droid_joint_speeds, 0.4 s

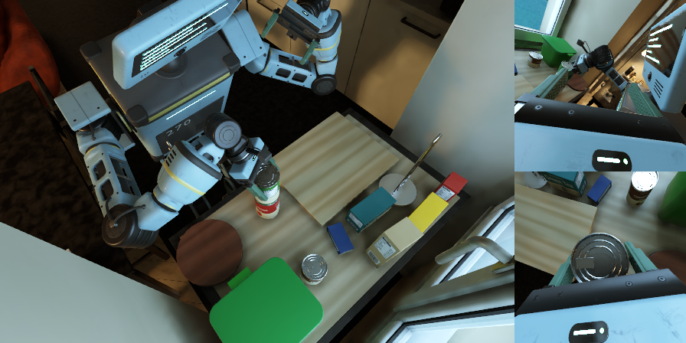R joints 111 15 -66 111 -114 98 58, 480 28 186, 45 26 -86, 50 -86 0, 84. L joints 69 44 34 139 -61 84 40, 289 249 392, 41 -91 -7, -81 -40 42, 110. Torso joints 421. Camera 776 -198 872, -43 28 -86, 62 78 -6

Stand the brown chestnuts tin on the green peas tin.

[0.02, 0.00, 0.02, 0.01, 0.03, 0.03, 0.01, 0.11, 0.02, 0.01, -0.08, -0.01, -0.04, -0.02, -0.02, 0.00, 0.000]
